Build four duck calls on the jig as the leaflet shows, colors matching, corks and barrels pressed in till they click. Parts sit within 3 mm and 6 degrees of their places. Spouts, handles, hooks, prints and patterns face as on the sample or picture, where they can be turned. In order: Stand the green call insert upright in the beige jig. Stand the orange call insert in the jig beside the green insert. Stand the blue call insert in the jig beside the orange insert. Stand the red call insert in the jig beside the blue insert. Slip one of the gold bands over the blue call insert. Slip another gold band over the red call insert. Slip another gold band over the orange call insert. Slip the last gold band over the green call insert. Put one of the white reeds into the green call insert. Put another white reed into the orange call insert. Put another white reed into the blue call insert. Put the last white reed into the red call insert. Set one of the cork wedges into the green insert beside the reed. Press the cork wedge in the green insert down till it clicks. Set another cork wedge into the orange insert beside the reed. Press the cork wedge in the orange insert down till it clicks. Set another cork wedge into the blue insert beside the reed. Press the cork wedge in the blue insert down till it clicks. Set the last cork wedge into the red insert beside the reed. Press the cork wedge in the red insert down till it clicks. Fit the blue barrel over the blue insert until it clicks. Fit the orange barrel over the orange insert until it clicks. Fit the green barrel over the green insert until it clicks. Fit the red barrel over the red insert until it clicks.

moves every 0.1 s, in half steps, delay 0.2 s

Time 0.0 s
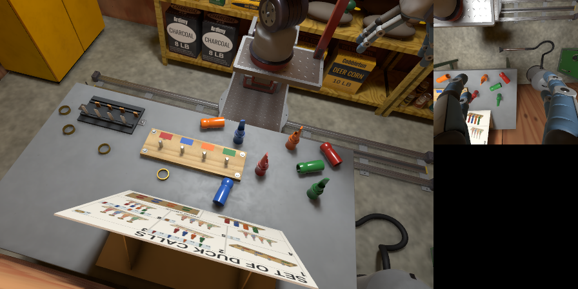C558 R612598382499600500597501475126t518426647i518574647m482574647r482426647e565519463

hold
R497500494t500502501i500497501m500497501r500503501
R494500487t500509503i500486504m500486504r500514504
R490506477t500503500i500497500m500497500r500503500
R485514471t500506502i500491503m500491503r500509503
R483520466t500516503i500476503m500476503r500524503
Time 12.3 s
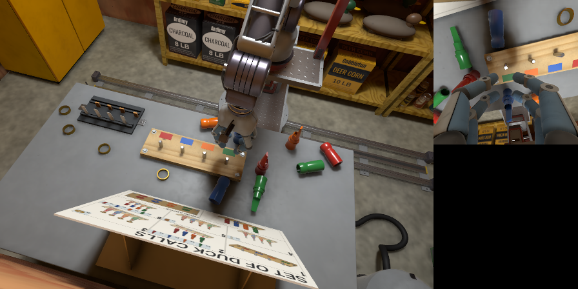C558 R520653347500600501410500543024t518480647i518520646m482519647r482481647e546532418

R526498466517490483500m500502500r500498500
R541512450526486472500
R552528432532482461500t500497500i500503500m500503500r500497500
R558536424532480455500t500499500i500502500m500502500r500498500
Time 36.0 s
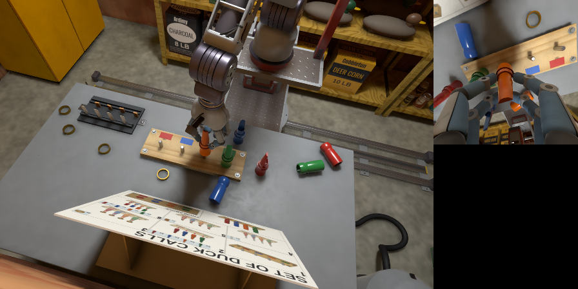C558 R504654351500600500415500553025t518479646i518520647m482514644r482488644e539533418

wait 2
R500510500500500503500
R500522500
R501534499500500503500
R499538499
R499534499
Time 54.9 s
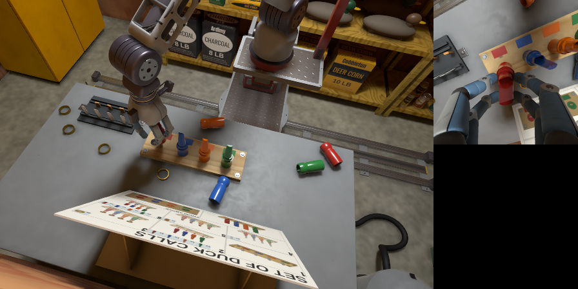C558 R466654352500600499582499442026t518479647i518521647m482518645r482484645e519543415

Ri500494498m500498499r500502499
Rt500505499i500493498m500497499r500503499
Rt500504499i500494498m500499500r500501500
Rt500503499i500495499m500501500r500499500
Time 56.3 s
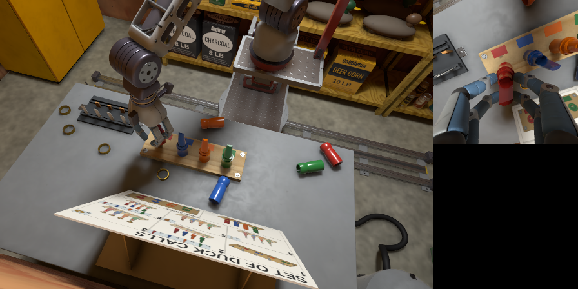C558 R465656352500600499582499443025t518480647i518521646m482515645r482486645e519544414

R500522500t500502499i500497499r500498500
R499512499t500501500i500499500m500499500r500501500
Rt500499500i500501500
Rm500499500r500501500
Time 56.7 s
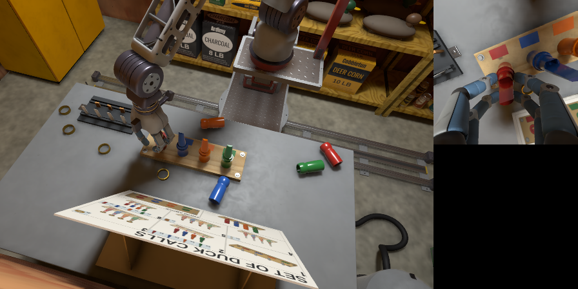C558 R465663352500600499583499444026t518479647i518521647m482517645r482484645e517546412

Rt500499500i500501500m500501500r500499500
Rt500499500i500501500m500502500r500498500
Rt500497500i500503500m500504500r500496500
Rt500494500i500506500m500509501r500490501
Ri500505500m500509501r500490501
Ri500503500m500507501r500492501
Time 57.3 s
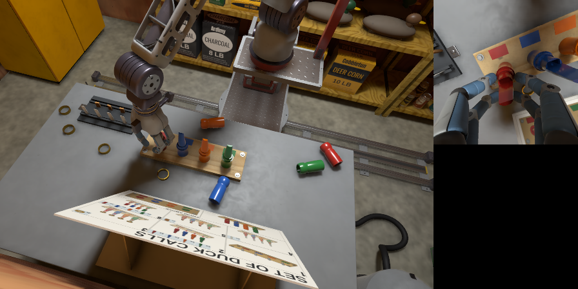C558 R465664352500600499583500444031t518477647i518523647m482517645r482484645e517547412

hold
Rm500502500
hold
Rm500501500r500499500
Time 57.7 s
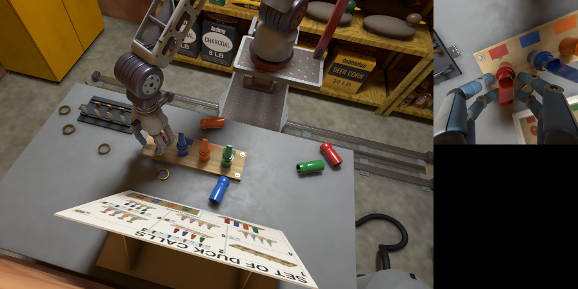C558 R465664352500600499583500444040t518472647i518528647m482527646r482473647e517547412

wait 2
R500482500
R499464496500502500500
R491456475500506500500
R486468448500512500500m500502500r500499500
R480502421499522501500
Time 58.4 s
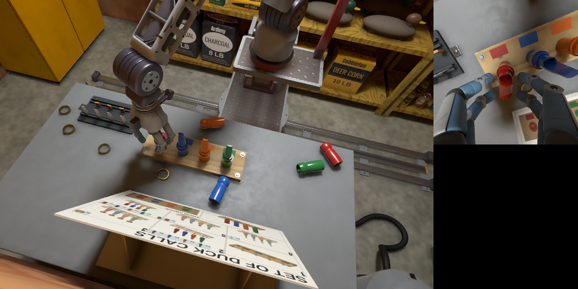C558 R465660351500600499583500444040t518472647i518528647m482527646r482473647e518545413

R484536407497530503500t500499500i500501500r500498500
R508558425498534504500
R532560458497534505500
R535554482496526504500
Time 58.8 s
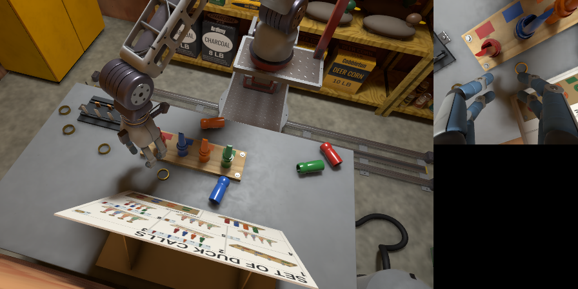C558 R462660337499600498573500432041t518472647i518528647m482529646r482472647e515553404

R524542494497514503500
R511522501499506501500
hold
R500500500
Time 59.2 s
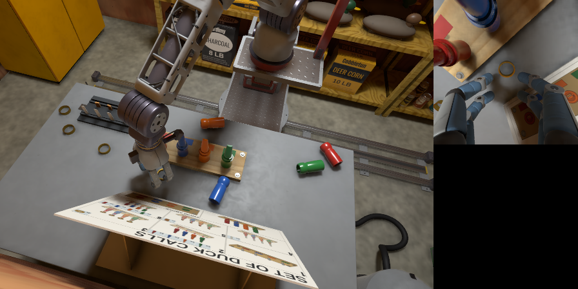C558 R467671331495600497560501420042t518471647i518529647m482529646r482471647e517557399

hold
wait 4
R500512500
R500526500
R501532501
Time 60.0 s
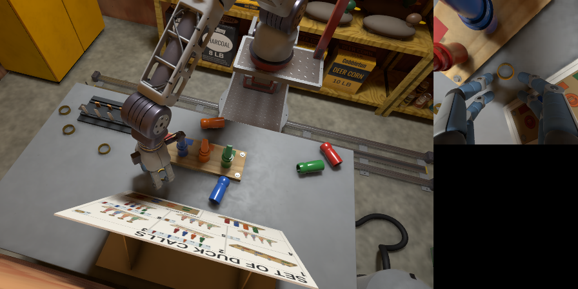C558 R468672331495600497559500419042t518471647i518529647m482529646r482471647e517557399

R500526500
R500516500
hold
Rt500504500i500496500m500497500r500504500
